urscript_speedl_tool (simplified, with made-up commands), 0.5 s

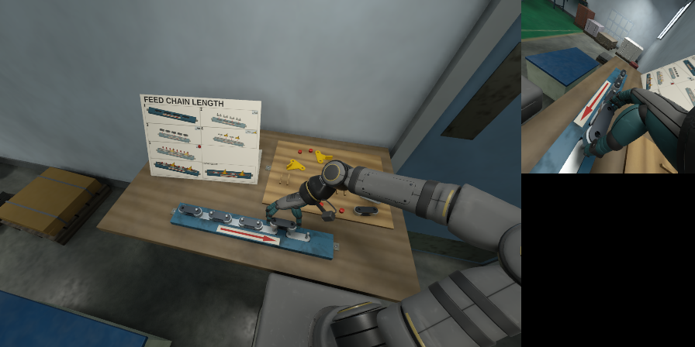R 68 563 282, -6 97 -24, -97 0 25, 72, tips 13 -2 105, 20 83 105, 5 81 106. Base. Head 13 50. Camera 1505, 0 77 64, 100 0 0

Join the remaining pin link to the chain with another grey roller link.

speedl(in_tool([-0.005, 0.000, 0.024, 0.01, -0.04, 0.00]), a=5)
rq_move(74)
set_thumb([0.000, 0.000, 0.000])
set_index([0.000, 0.000, 0.000])
set_middle([0.000, 0.000, 0.000])
set_base([0.000, 0.000, 0.000])
set_head([0.00, 0.00])
